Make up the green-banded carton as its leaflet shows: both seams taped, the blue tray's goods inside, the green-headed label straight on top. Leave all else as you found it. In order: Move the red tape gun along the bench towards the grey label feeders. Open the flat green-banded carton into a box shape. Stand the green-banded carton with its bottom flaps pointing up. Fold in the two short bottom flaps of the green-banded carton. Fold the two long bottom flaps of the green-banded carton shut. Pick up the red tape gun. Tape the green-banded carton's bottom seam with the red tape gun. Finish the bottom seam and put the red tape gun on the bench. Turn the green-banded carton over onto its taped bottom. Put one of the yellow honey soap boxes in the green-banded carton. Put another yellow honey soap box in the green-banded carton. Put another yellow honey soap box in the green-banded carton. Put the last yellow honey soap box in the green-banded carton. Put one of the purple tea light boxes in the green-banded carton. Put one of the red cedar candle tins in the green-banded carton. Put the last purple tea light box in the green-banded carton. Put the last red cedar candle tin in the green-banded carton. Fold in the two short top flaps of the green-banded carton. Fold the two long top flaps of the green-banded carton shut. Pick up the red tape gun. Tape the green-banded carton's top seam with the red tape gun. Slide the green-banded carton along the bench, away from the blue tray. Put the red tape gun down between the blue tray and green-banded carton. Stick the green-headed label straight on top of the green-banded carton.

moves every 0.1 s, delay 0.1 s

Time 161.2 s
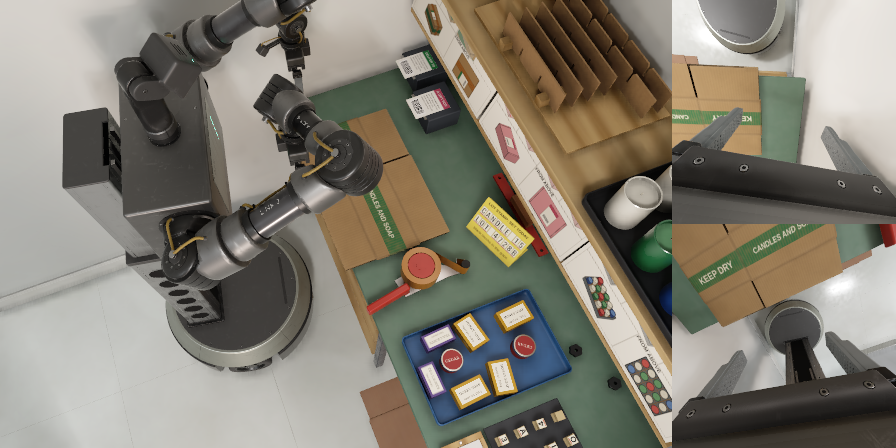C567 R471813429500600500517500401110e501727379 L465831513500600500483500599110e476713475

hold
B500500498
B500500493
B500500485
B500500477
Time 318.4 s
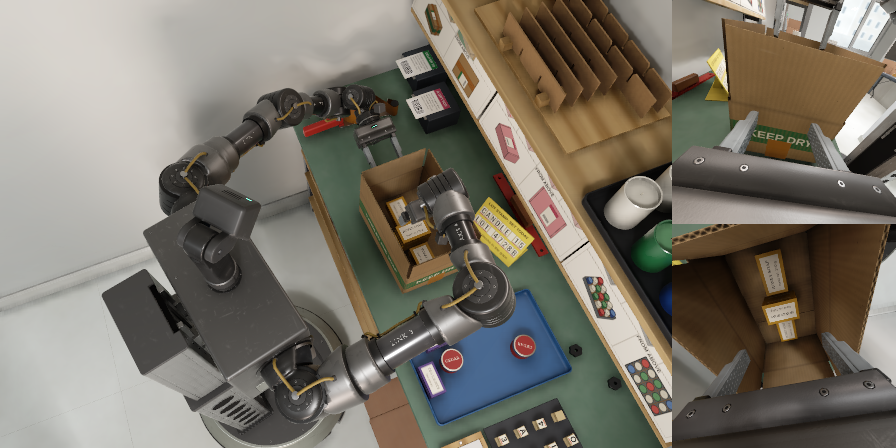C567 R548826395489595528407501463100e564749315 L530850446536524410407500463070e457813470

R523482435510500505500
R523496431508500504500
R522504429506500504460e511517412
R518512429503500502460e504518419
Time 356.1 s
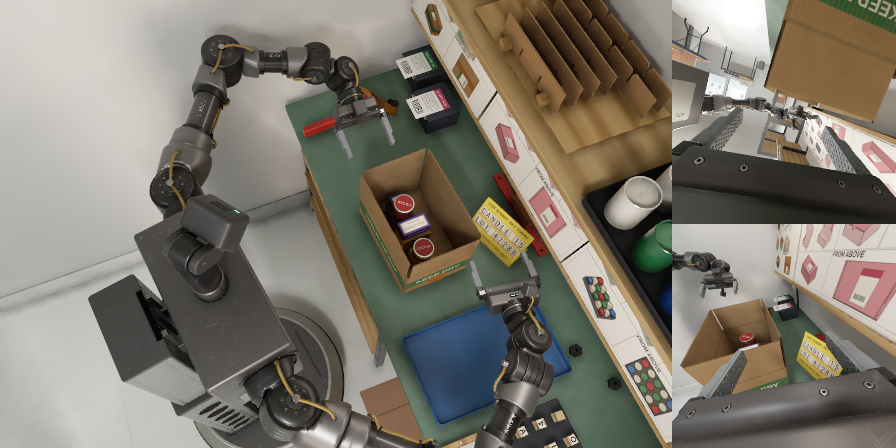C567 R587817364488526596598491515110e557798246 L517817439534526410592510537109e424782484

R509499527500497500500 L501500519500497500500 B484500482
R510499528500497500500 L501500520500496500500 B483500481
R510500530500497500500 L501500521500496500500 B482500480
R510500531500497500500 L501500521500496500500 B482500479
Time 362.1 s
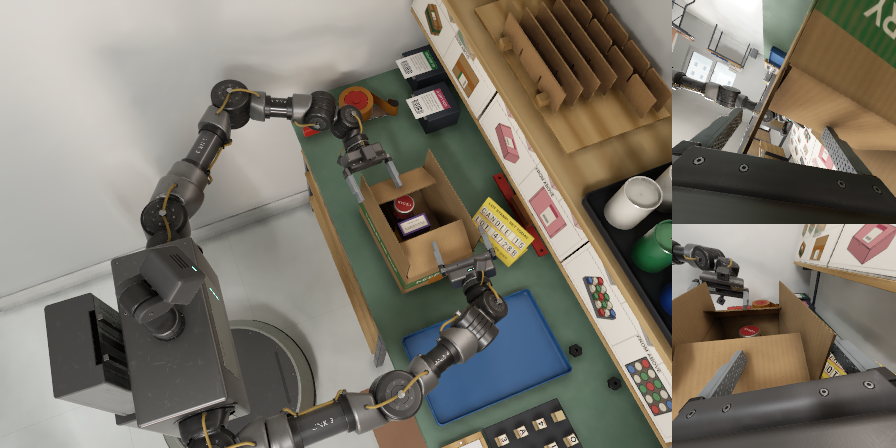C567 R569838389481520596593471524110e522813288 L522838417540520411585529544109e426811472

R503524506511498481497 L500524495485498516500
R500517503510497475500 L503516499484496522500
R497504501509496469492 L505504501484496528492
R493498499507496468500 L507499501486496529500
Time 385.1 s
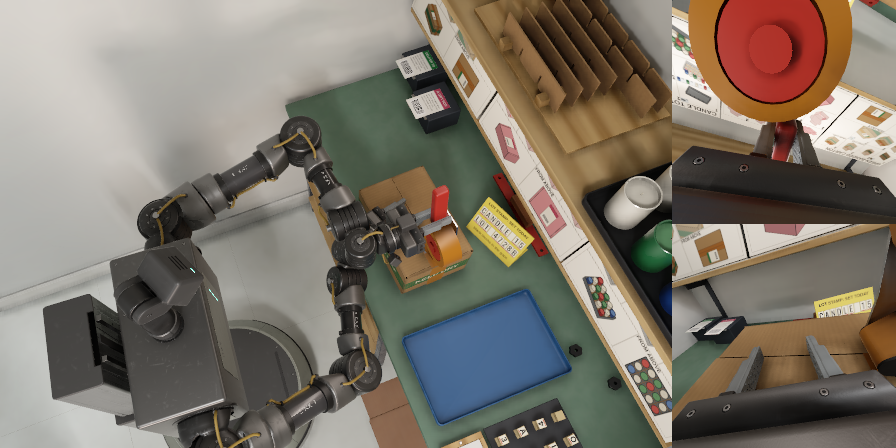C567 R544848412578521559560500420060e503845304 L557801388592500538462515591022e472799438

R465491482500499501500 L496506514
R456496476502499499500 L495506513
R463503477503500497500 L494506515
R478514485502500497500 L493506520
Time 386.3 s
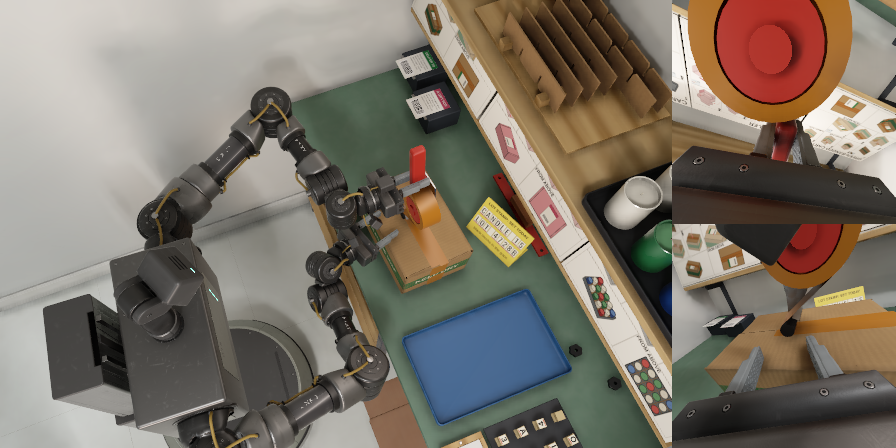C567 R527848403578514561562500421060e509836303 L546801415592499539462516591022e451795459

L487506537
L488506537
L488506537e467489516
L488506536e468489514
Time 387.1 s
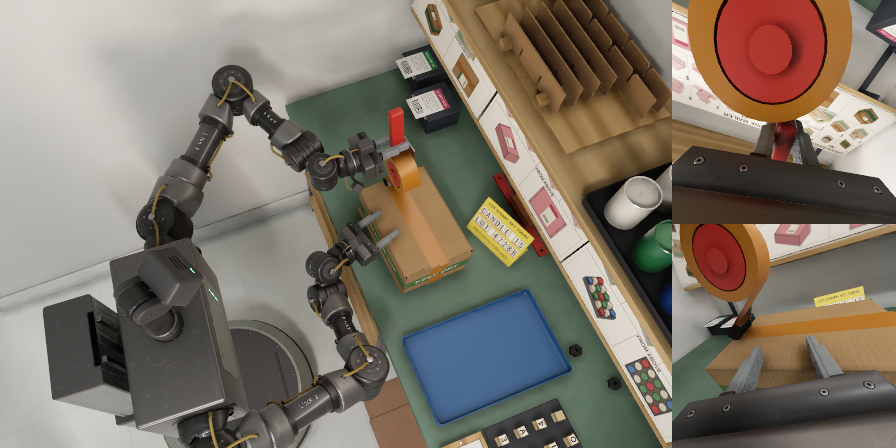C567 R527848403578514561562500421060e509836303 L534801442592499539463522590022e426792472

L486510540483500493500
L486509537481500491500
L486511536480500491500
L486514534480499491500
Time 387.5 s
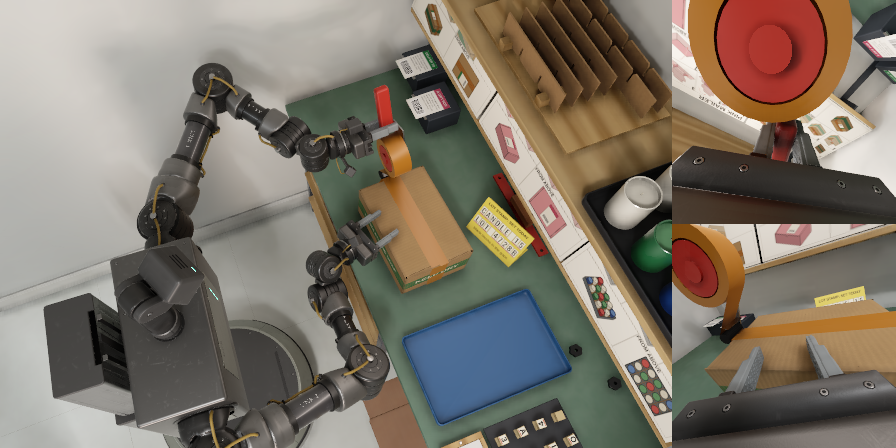C567 R527848403578514561562500421060e509836303 L529805456592500538466545582022e413797476

L487517533479499491500
L488521531479500491500
L489523530480500491500e479509502
L490525527480500491500e483508501
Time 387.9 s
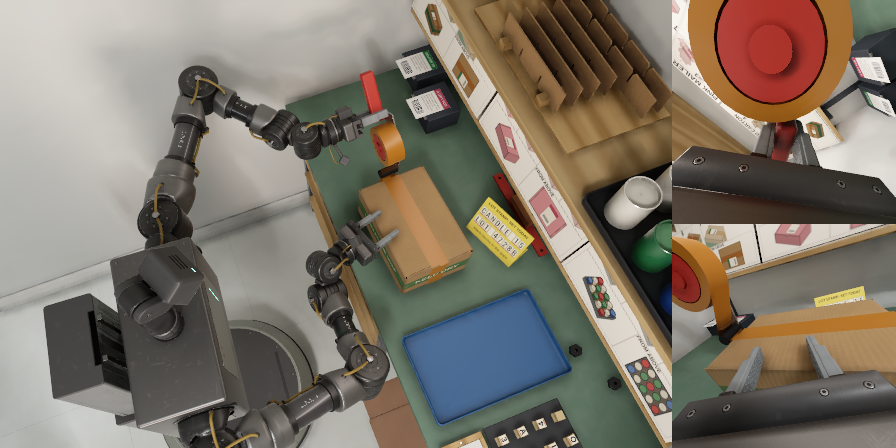C567 R527848403578514561561500421060e509836303 L524812468592500539472569567022e404801477

L490526526480500491500e485506500
L491529524480500490500
L492531522480500491500
L493533520480499491500
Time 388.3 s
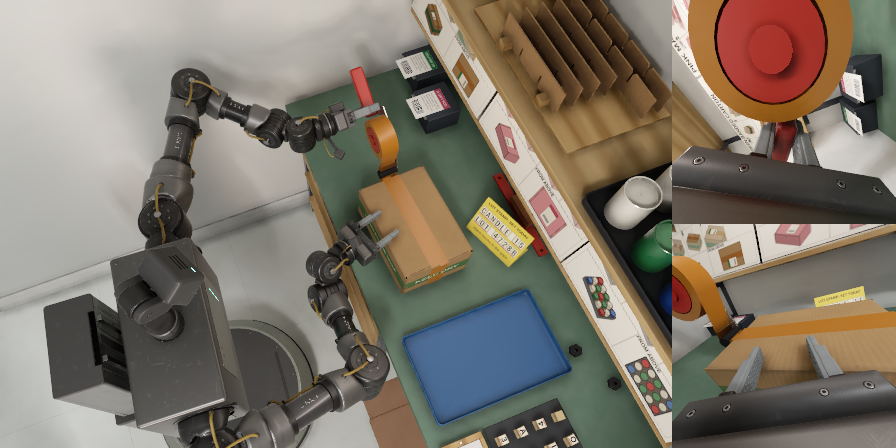C567 R527848403578514561561500421060e509836303 L521820476592499538480585549022e399805477

L494532519479499491500
L495533516479500491500
L496534514480500491500
L497535511480500491500
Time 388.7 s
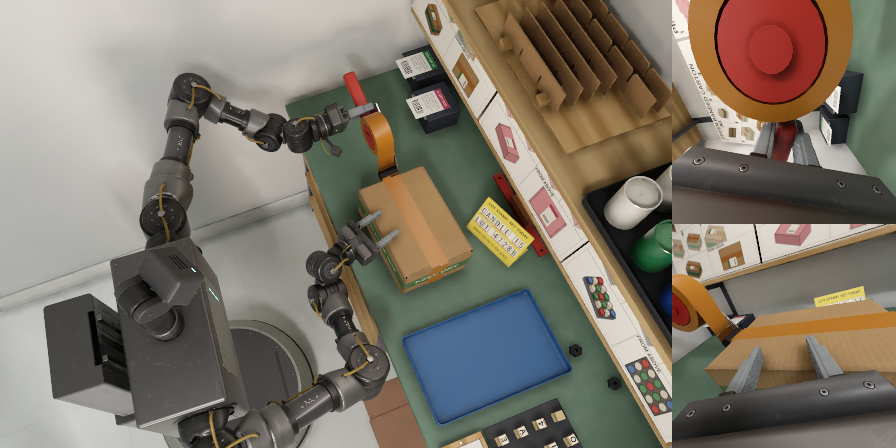C567 R527848403578514561561500421060e509836303 L518832483592500539490596524022e398809477

L498535509480500491500
L499536506479500491500
L500534503481500492500e512513498
L502524499487500494500
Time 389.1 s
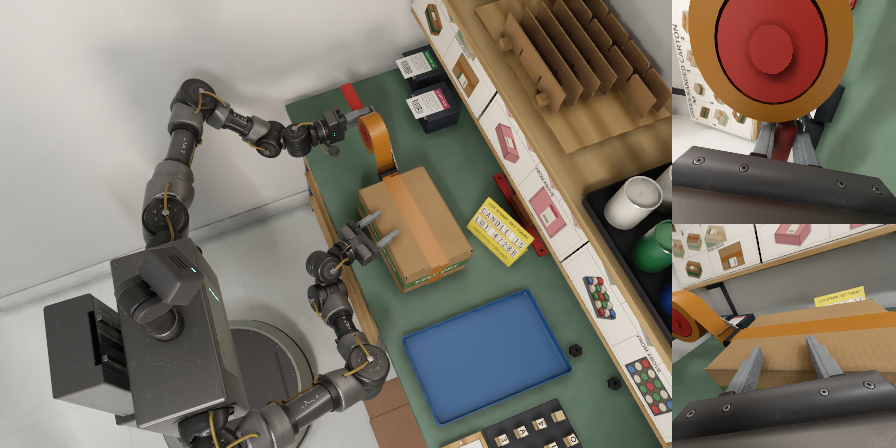C567 R527848403578514561561500421060e509836303 L517845486592500539501600498022e401814476

L504512496
L504504496
hold
L504500496
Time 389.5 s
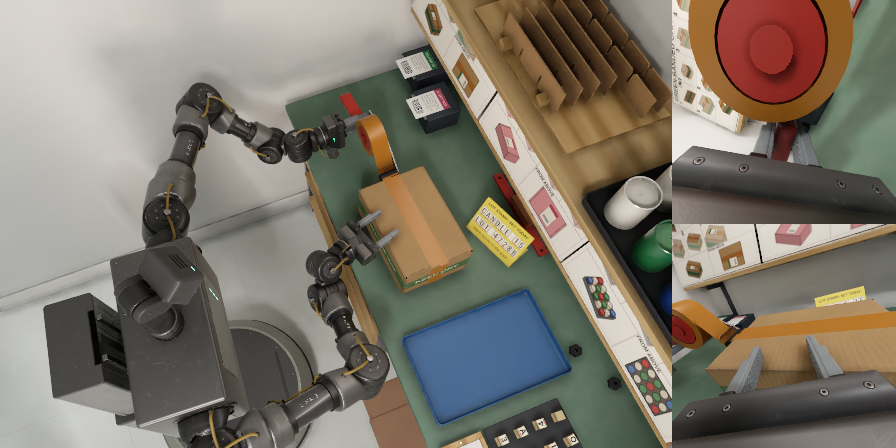C567 R527848403578514561562500421060e509836304 L516850486592500539504599491022e403816476

hold
L505500495
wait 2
L505505496
L504510496
L504517497
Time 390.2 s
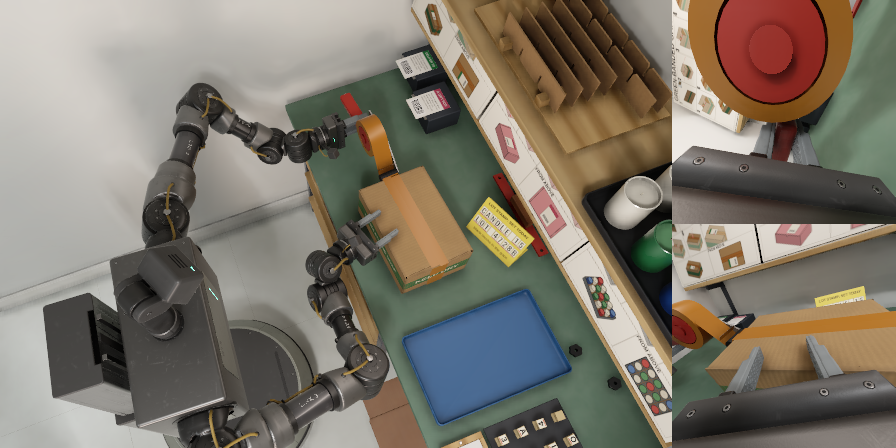C567 R527848403578514561561500421060e509836304 L517852486592500539504599491022e404817476

L504520497
L504522497
L503521496
L503518496
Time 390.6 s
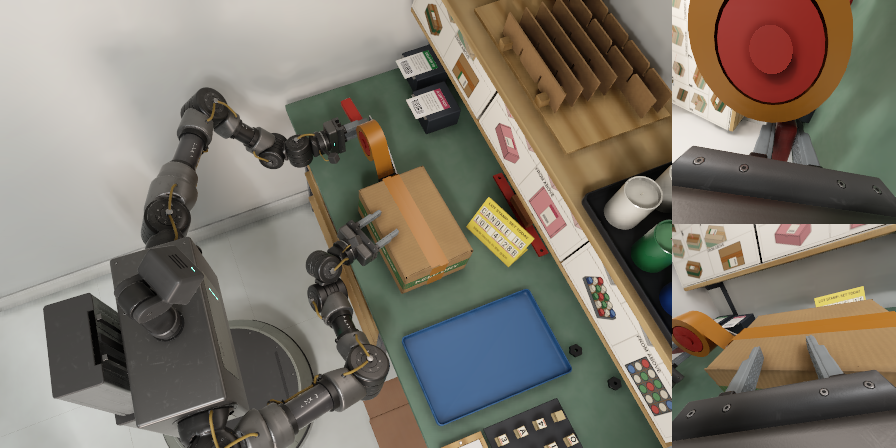C567 R527848403578514561561500421060e509836303 L517859486592500539504599491022e406821475

L503513496500500501500
L504496496506500504500
L505480496513500507500e497487503
L505468494518500508500e494479505
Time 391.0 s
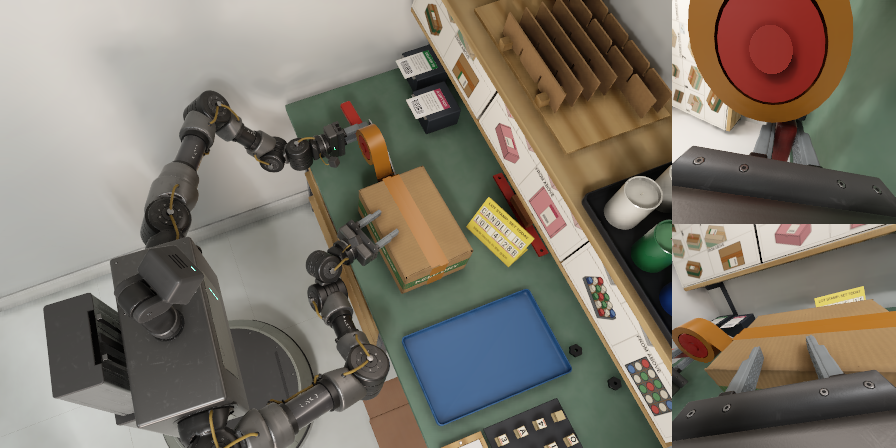C567 R527848403578514561561500421060e509836303 L517858485592500539500600499022e406820475

L506466492518501508500
L506467491518500509500
L508468489518500509500
L508469487518500508500
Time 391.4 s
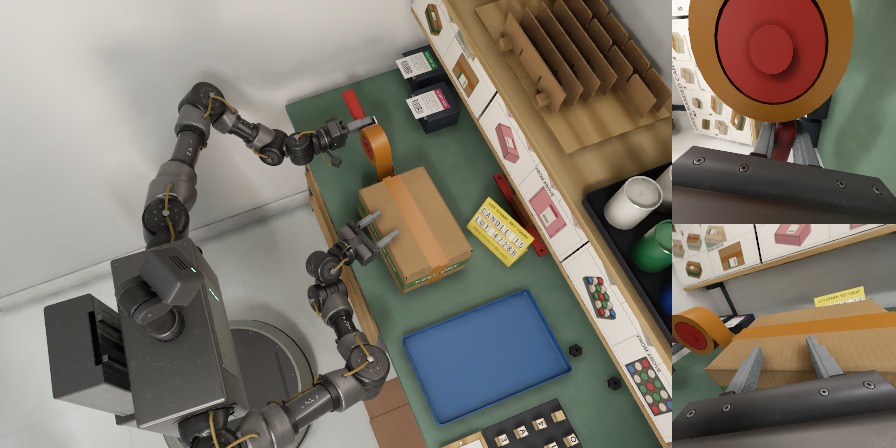C567 R527848403578514561561500421060e509836303 L518846482592501539489596525022e404814476

L509470486518501508500
L509472485518500508500
L510473483519500509500
L511476479518500509500
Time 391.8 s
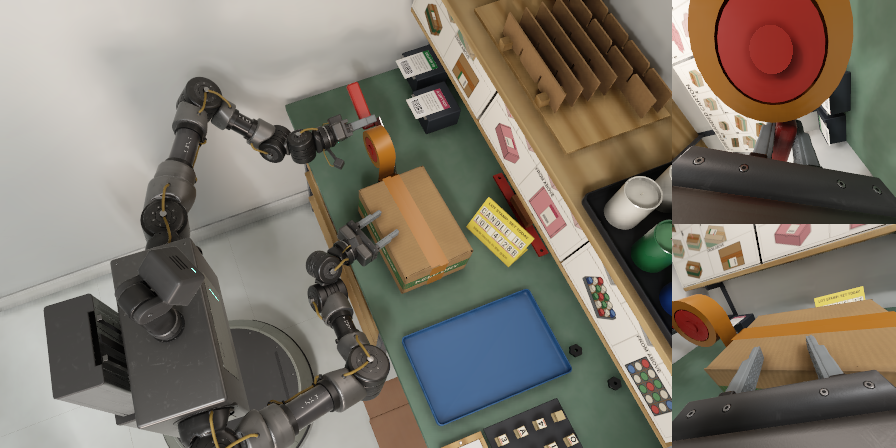C567 R527848403578514561561500421060e509836303 L521833475592500539478583551022e405810476

L512478478518501508500e513491501
L513480477518501508500
R501512499 L513481478517500508500
R500507499 L508482488514500507500
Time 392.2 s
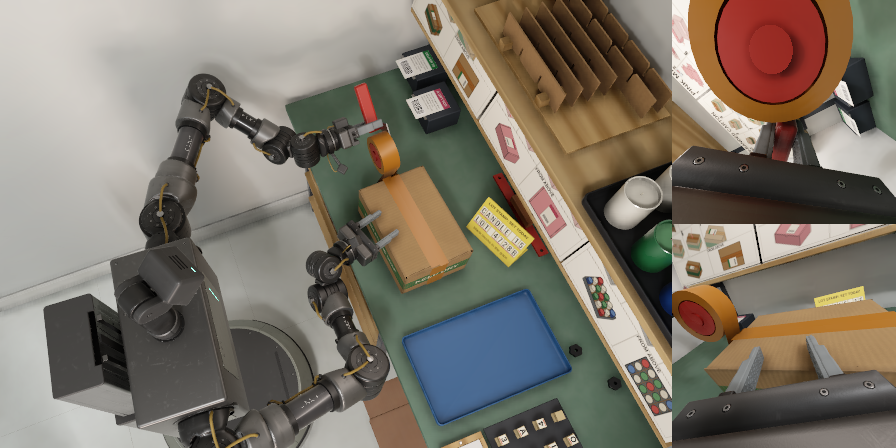C567 R527848403578514561561500421060e509836303 L525825466592500539470565570022e409807476

R500499498 L504484498512501506500
R497489493 L501492501516505514500
R494480487499499502540 L502501495522509523500
R496477476500491498540 L500504489527512529500
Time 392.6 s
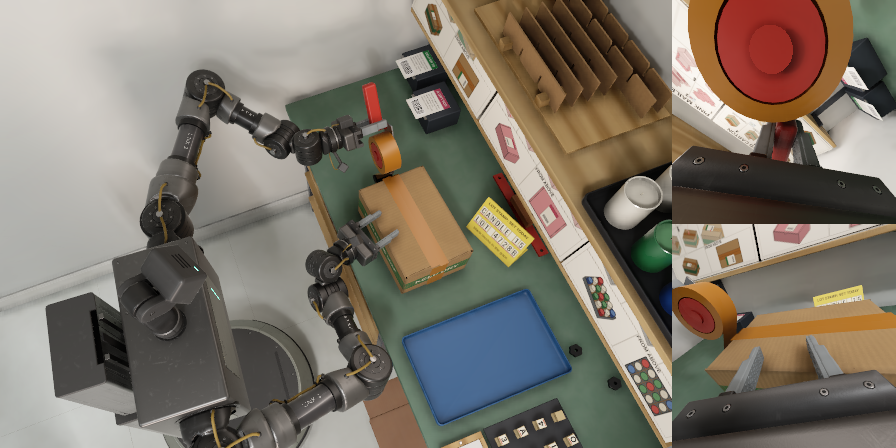C567 R526843400577517561562500422063e511832303 L526824465594510533465538586022e406802477

R502482467501483494540e528505438 L500506486529515530500e495474500
R512487460501478492539e531513411 L501507485529517529500e501474499
R517487459500476491500e529500404 L502508485529519528500
R522489460498475492500e526481405 L501508484529520526500
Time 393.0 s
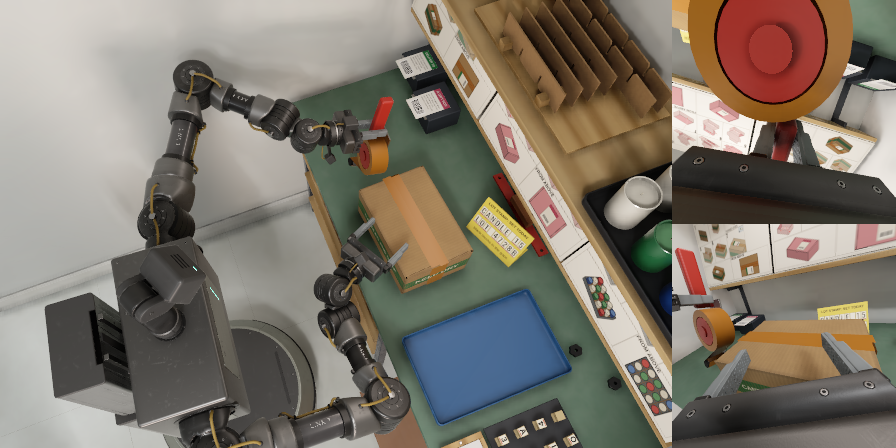C567 R530838386559510580580492441110e520834275 L526827460592534521482490598022e405792477

R525490461495475492500e521463414 L499507484529522525500
R529494462493476493500e515453425 L499507482528524523500
R533497463491476494500 L499507482528526523500
R535502466489477496500 L499507480528528521500
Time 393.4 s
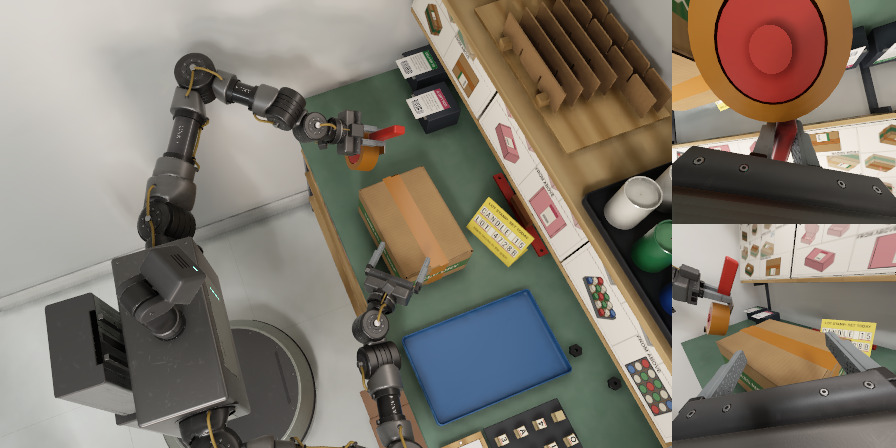C567 R539835374537513592592482465110e526819246 L526829454585551511515457589022e410785475

R535506470488477498500 L499506480527529520500
R534513475486478499500 L498507479527531519500
R532518480485478501500 L497506479526532519500e526474488
R530525486485479503500 L497506477525534518500
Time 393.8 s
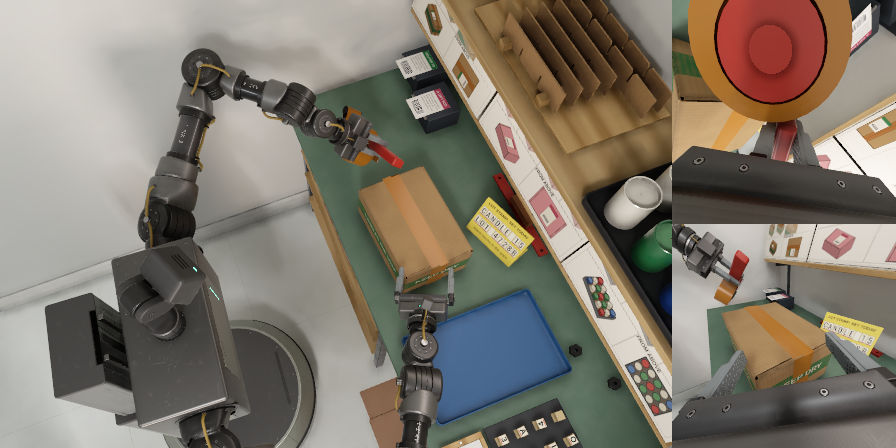C567 R551839364510528595597477497110e526807238 L525832447573569501558439554022e418777472

R525530493485480505500 L497505478524534518500
R519538499484481506500 L496505478523534517500
R515541505484482508500 L496505478523536517500
R510546510484484509500 L495504477521537517500e534473476
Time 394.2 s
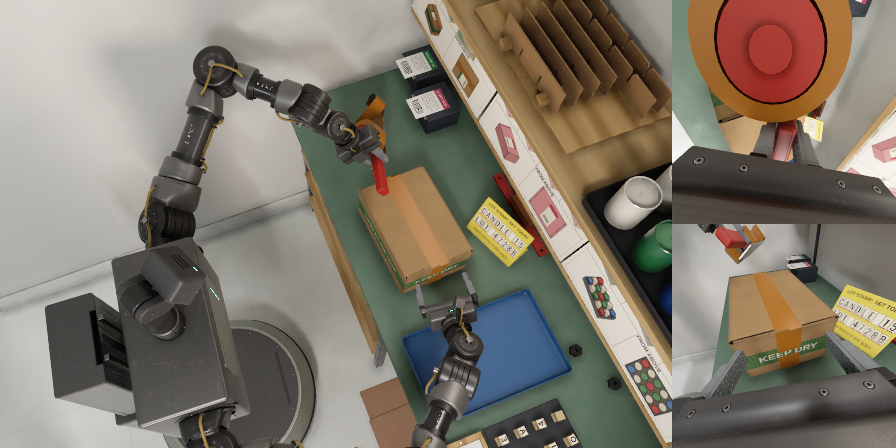C567 R560852362483546587596488525110e528804253 L523834438555583495583445502022e428768466

R507545513486486509500 L495504477519538517500e535472473
R503531510490491506500 L495503477518538517500
R501514505 L495502478517538517500
L494500478515539518500
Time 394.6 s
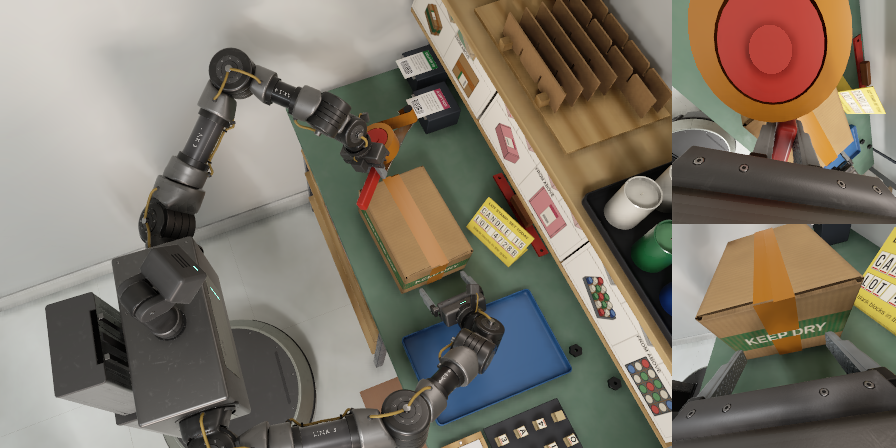C567 R562865366467554577592501539110e527807275 L521836430533594493580468449022e441759455

L494498478513538519500
L494498480511538520500e543487457
L495498484508535519500
L497498489505523513500
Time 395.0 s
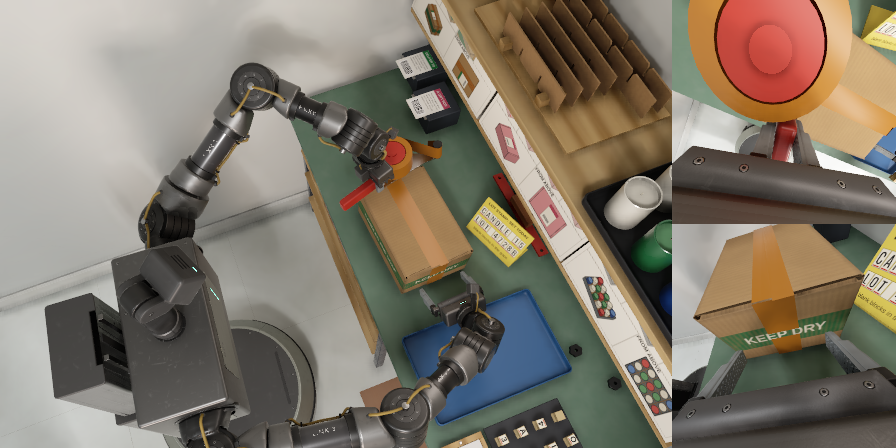C567 R562865366468555577592501538110e527807275 L519836422502600498546497411022e455754439

L498497495503510506500
hold
hold
L500499501501500499500
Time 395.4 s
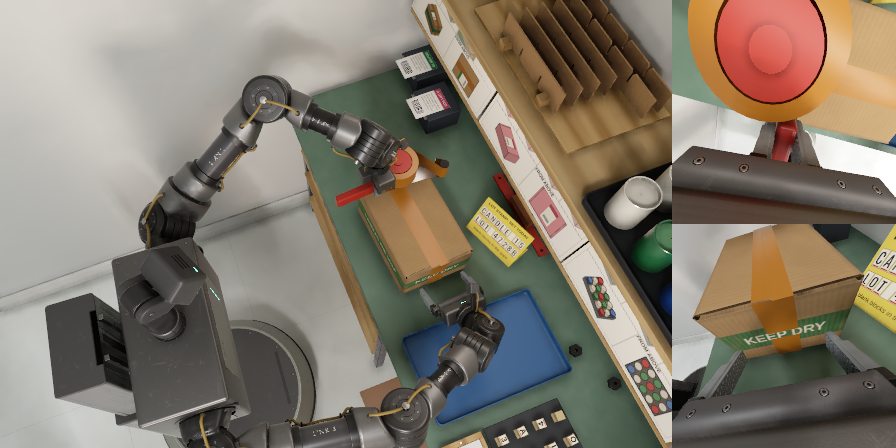C567 R562864366468555577592501538110e527807275 L518836421499600499542500409022e459753435

hold
hold
hold
L499498500501500499500
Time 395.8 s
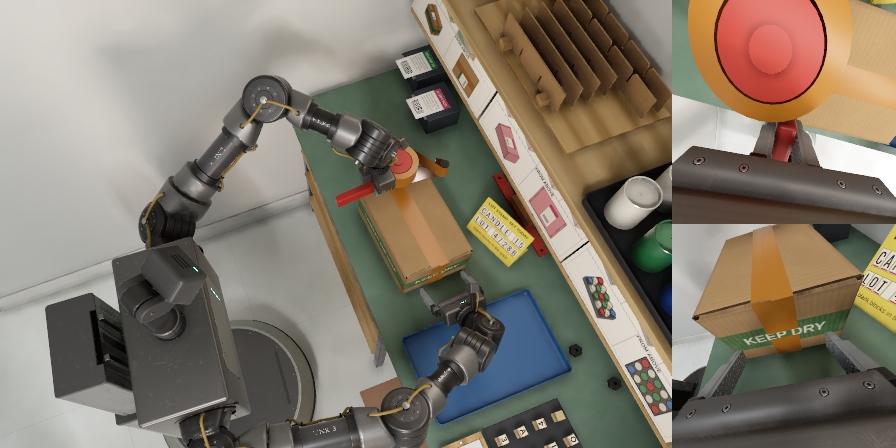C567 R562865366468555577592501538110e527807275 L519836421499600500542500409022e459753435

R498498499 L499497500
R497497497 L498497499
hold
L498497499
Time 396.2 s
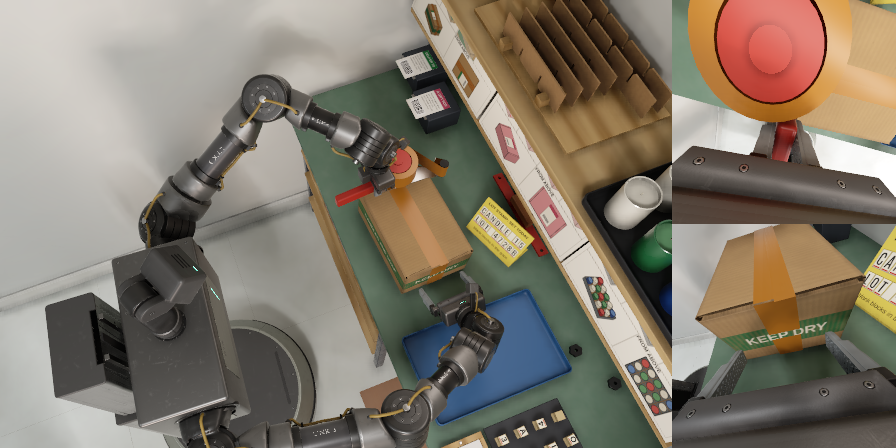C567 R561864365468555577592501538110e527806273 L518836421500600500542500409022e458752435

hold
L500498500
R499500500
R498501503
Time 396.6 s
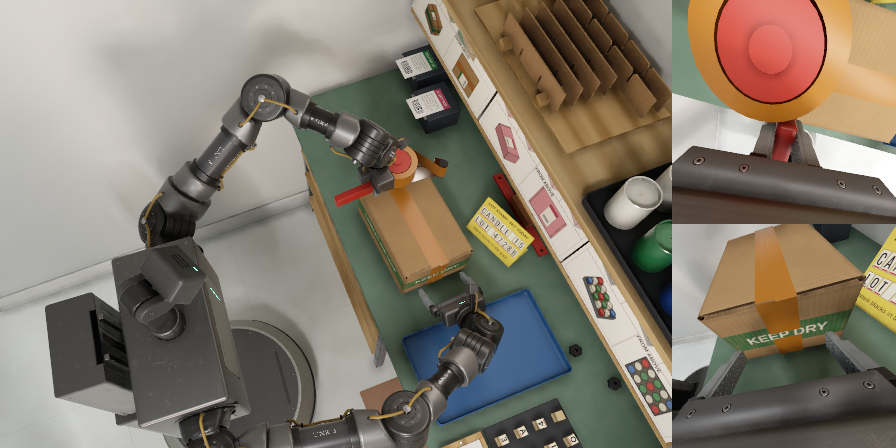C567 R561864365468555577592501538110e527806273 L518836421500600500542500409022e458752435

R495504511501499500500
R492506520
R491505521
R491502519
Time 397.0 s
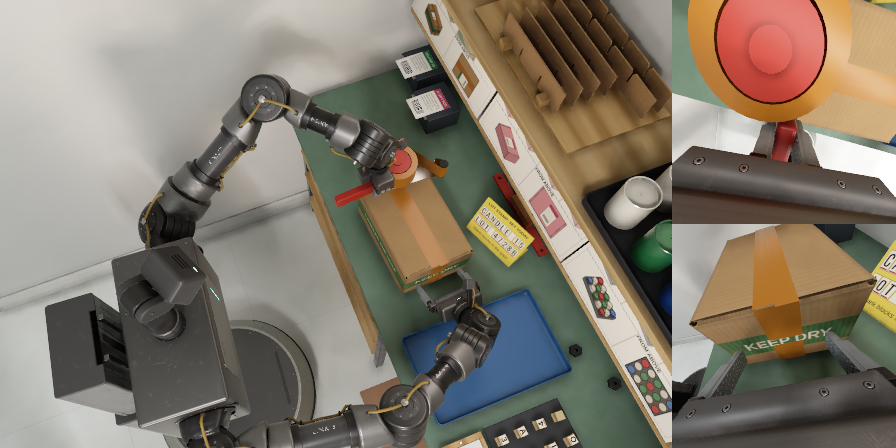C567 R559866371467554577592500539110e526808278 L518836421500600500542500409022e458752435

R491500518
R488499522
R486499528
R484500533
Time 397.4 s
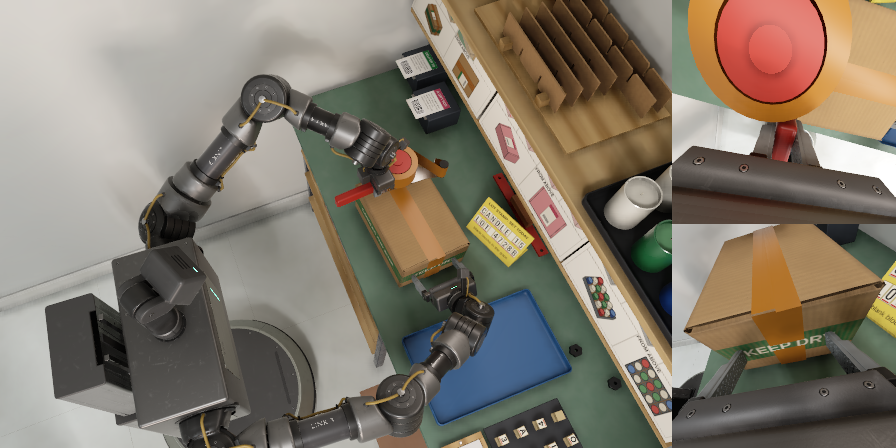C567 R556866378467554578592500539110e524809284 L518835421500600500542500409022e458752435

R482500536
R482499537
R482499536
R483499534e487502527
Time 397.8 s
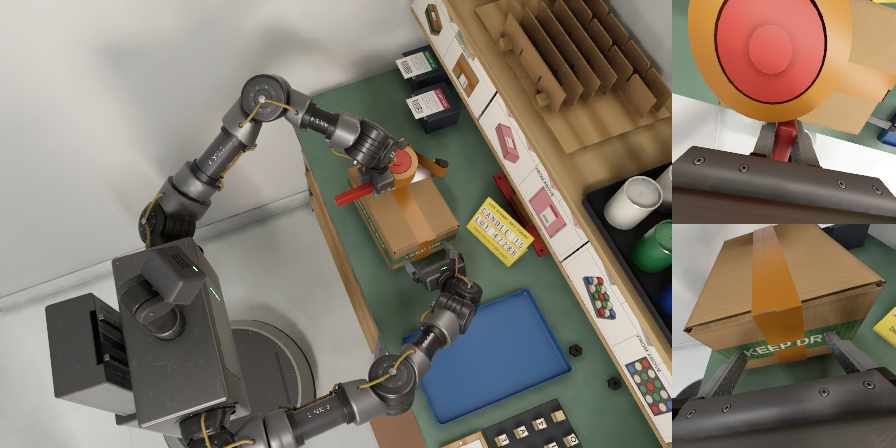C567 R550866392467554577592501539110e520811295 L518835421500600500542500409022e458752435

R485499529e488502523
R488499523e488503521
R493499514
R497499504 L502499493
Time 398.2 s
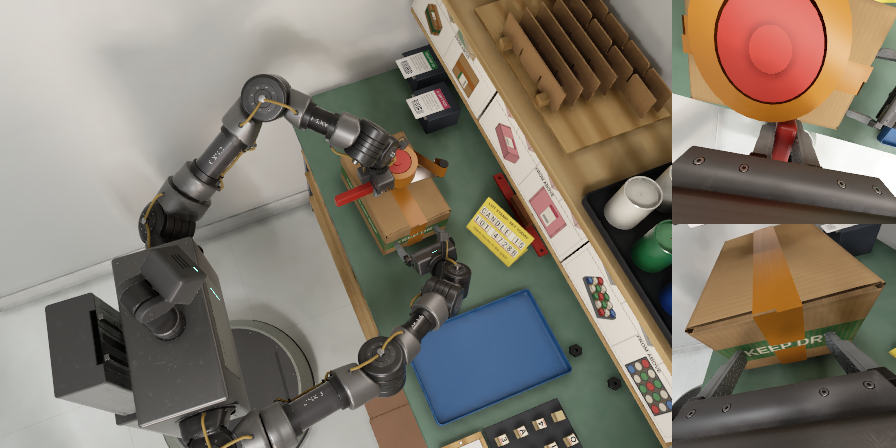C567 R546866401467554577592500539110e516811303 L518835421500600500542500409022e458752435

R503497493 L510499473501499499500
R508493482 L519500451501498499500
R514486470 L524500438501497499500
R516481459500501500500 L524501436501497499500
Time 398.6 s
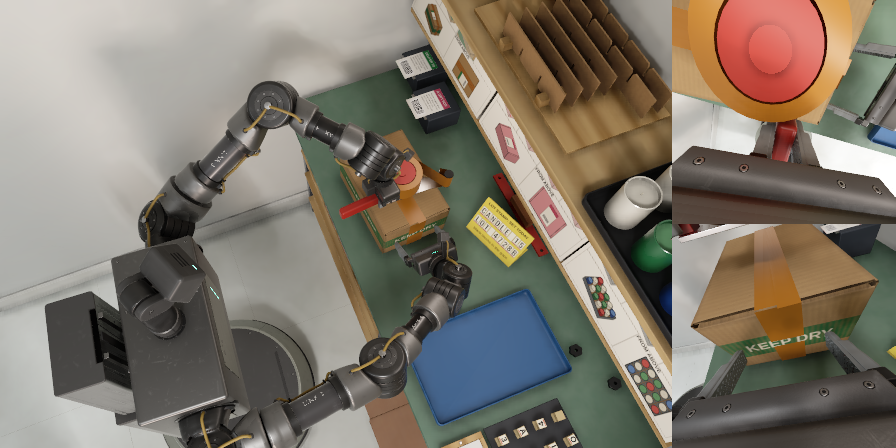C567 R548864396467554577592500539110e519809297 L523836407500600500544500410022e465753426

R511481448500505500500 L523501438501497499500
R502483439500508500500 L522501440500497499500
R498485433500511500500 L523501440500497499500
R498484431500511500500 L523503440501497499500e522507448
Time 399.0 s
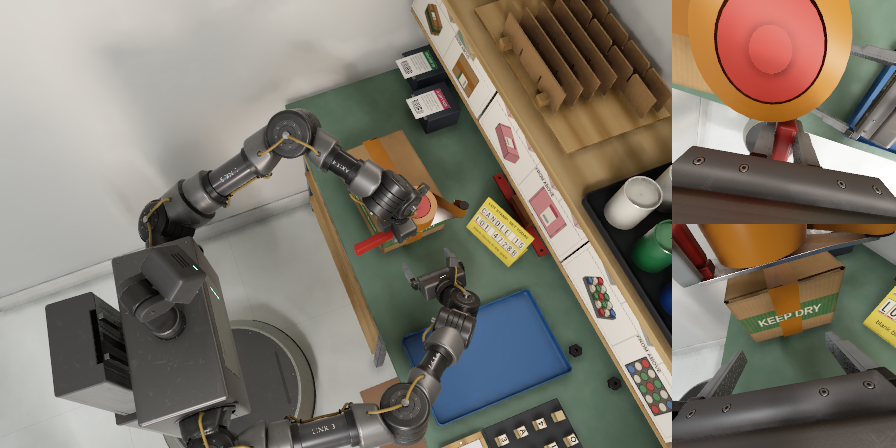C567 R550857372477554581596500528110e528802268 L532837380500600500548500412022e475756409

R498485431500511500500 L520509446501498499500e520511451
R498485431501511500500 L516517457501498499500e516515461
R498485431501512500500 L511530471e515523477
R498485432501512500500 L507540484e513527491
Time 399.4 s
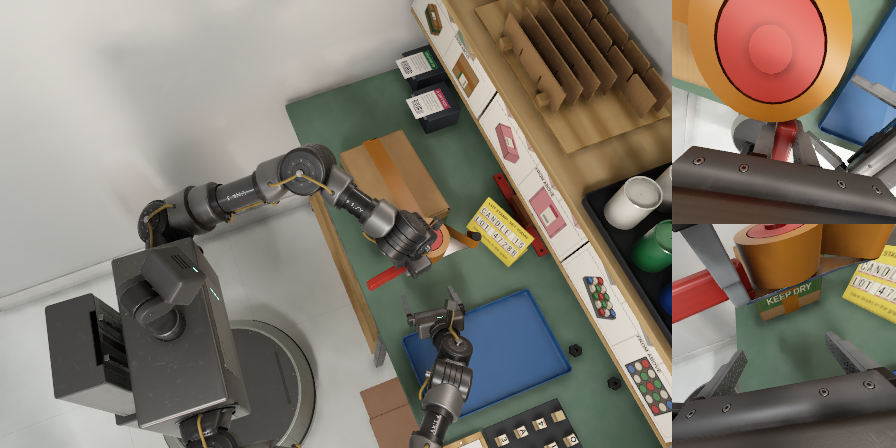C567 R549851346490553584599499513110e526799236 L537846365500600501550501414022e481762393

R498485431501511501500 L503550494e512532502
R498486431501511501500 L501555499e510533506
R499486431502511501500 L499557502e510535506
R499486431502511501500 L499552502e508533505
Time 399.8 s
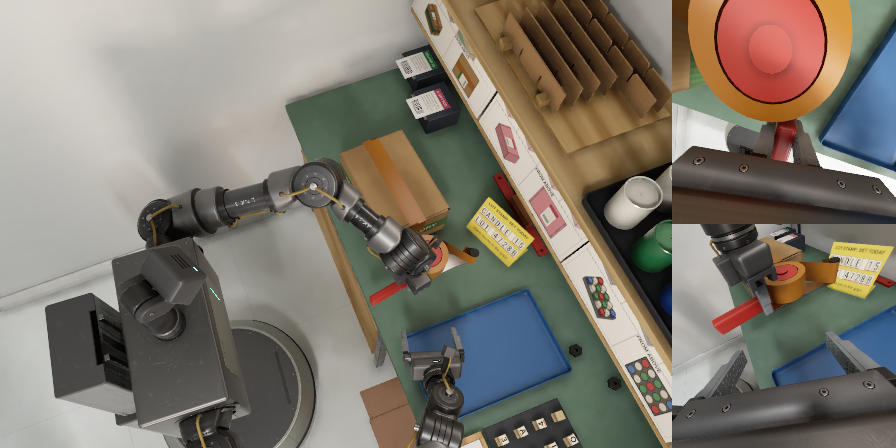C567 R548846323501552585600499499110e515797209 L538864364500600500550501413022e486775394

R499486431502511501500 L499533501e505522503
R499486437502510500500 Le501508502
R498491459501507500500 L500499500
R499496482
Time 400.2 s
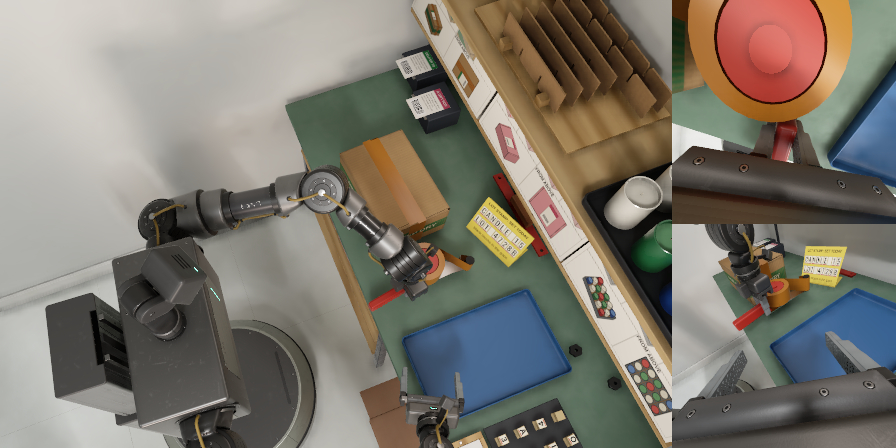C567 R546841299513550586599500486110e499797190 L537873364500600500550500413022e487781394

hold
hold
hold
hold
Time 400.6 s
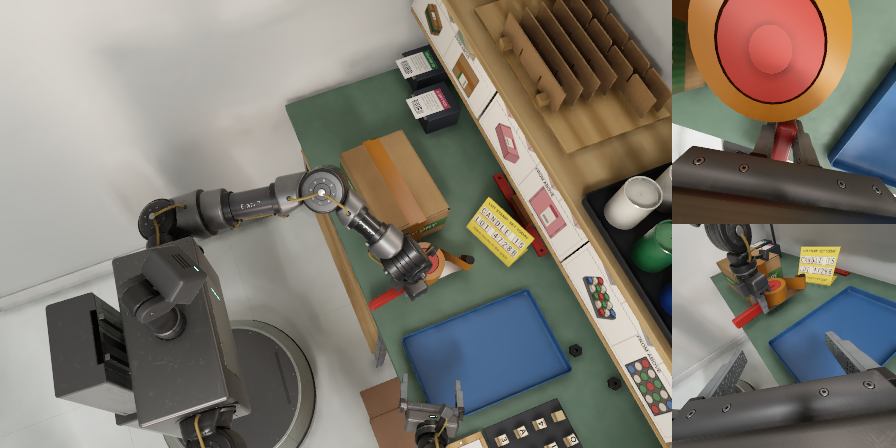C567 R547841300512550586599500486110e499797190 L538873364500600500550500413022e487781394

L499500500
L500510501500499499500
L500520501
L500524500
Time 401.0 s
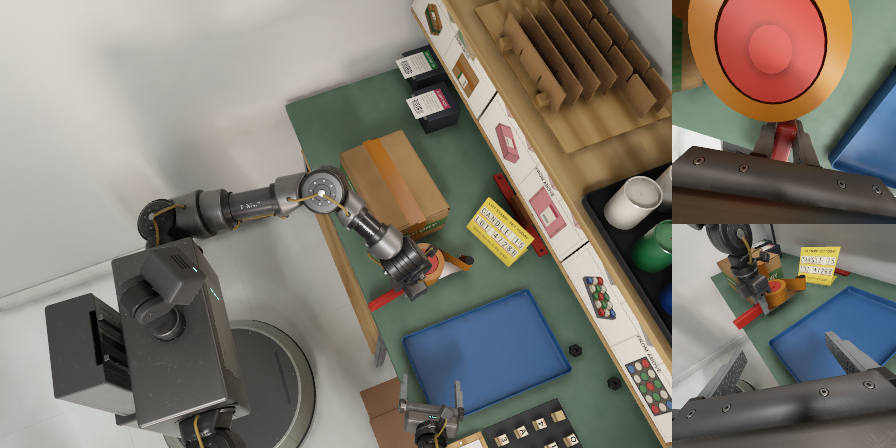C567 R547841300512550586599500486110e499797190 L538878364500600500551500414022e488783395

L500521500500500500526
L500513500
hold
hold
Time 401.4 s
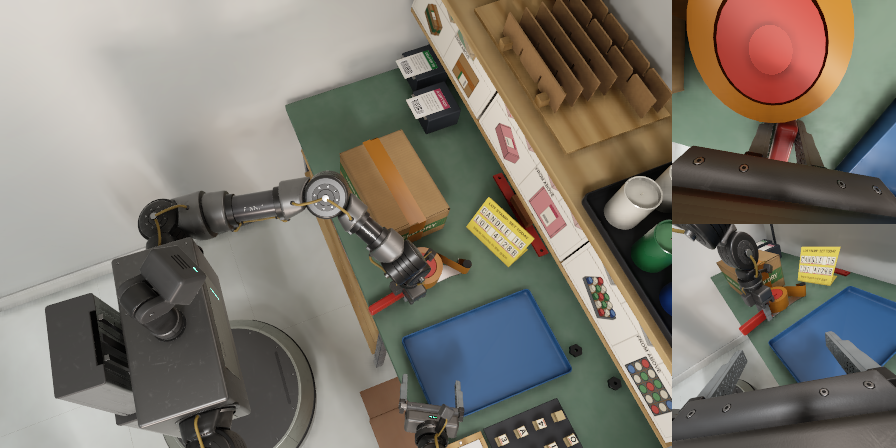C567 R546841299512550586599500486110e499797190 L538882364500600500551500414043e489788394

hold
hold
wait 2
L499489500
L499478500
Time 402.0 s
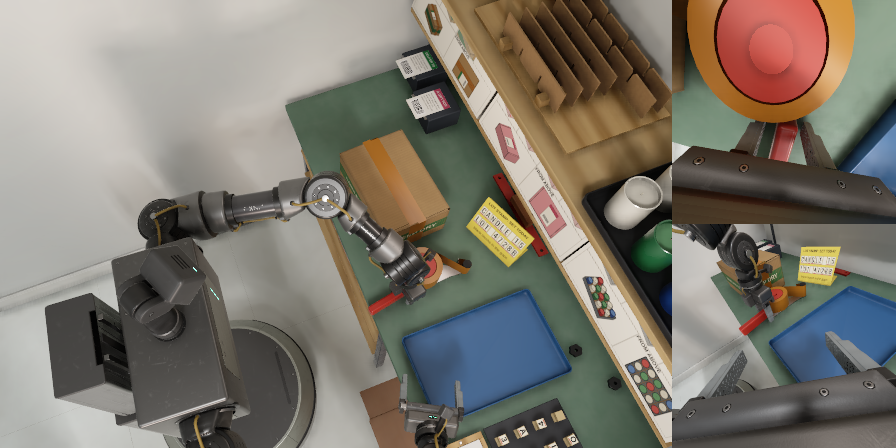C567 R546841299512550586599500486110e499797190 L537882364500600500551500414048e489787394

L500465500
L499460501
L497451510498502501500e489465512
L493446521495505502500e484460523
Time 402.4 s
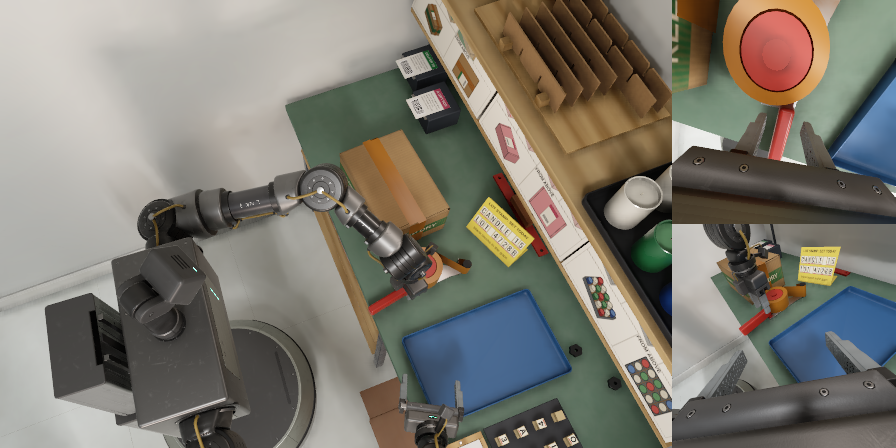C567 R546841299512550586599500486110e499797190 L537867365500600499550499414048e486777396

L490445533493507502500
R497499505500500500460 L487448540493508502500
R491499524502502500460 L486454545494508502500
R483499545503504499460 L486459550495508502500
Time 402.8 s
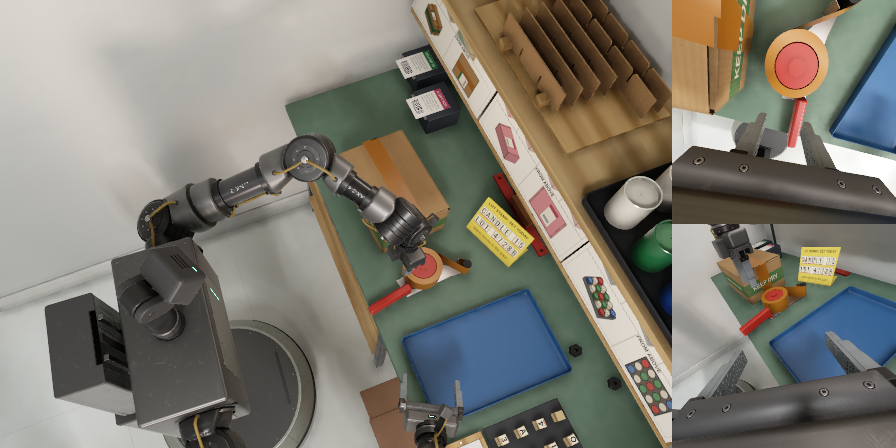C567 R546841302513549586599500485103e500797191 L533847379497600491542493409048e479763409

R477499561504505498460 L485467555495507502500
R476499564505506498471 L485475558495506501500
R475498565505506498500 L484482562496506500500
R475498564505506499500 L484486563498506499500
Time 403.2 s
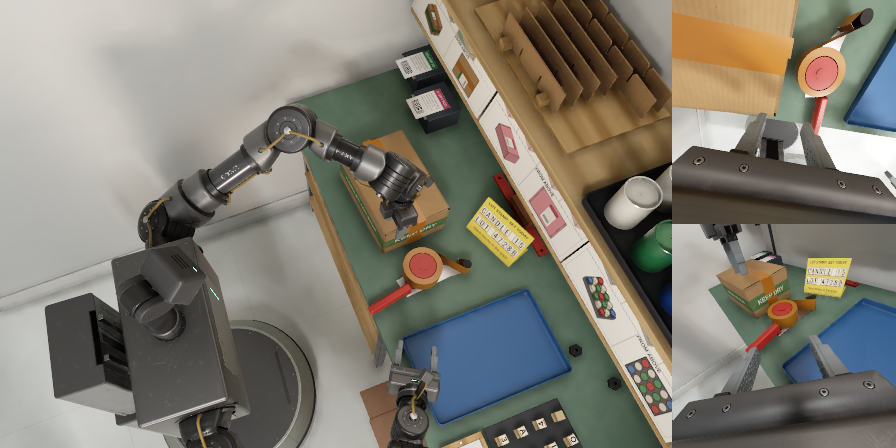C567 R537841329521543588597499477060e511800204 L528836404495599485533487406048e470757422

R476498563505505499500e530508555 L484491563499505499500
R476499563505505499500e527511561 L484496563499504499500
R476499564505506498500e525511566 L485501565500504498500
R475498564505506498500e520514570 L485504566500504498500e485506523
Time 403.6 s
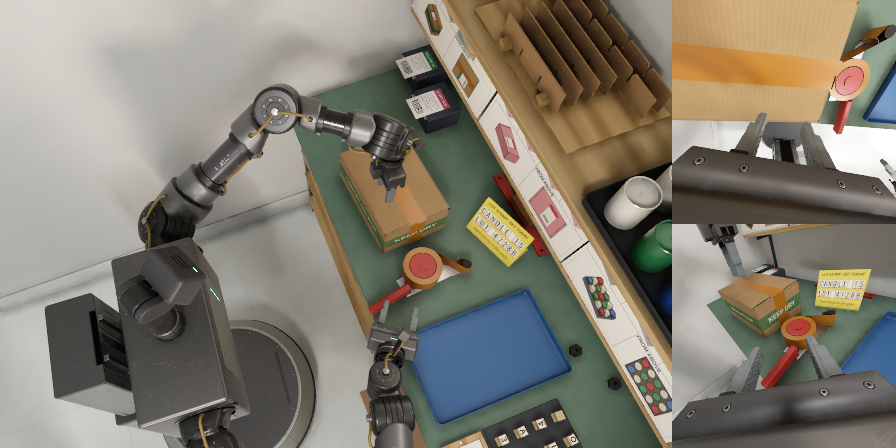C567 R529840353528537588595499470060e522804225 L523835428496599484527486405048e462755433

R475499564505506498500e515515573 L485507566501504497500e487510522
R476498563505505498500e509516573 L486509565502503497500e489514522
R476499563505505498500e504517574 L487511564503503496500e490515521
R476498563505506498500e498518574 L487512565504503496500e492518519
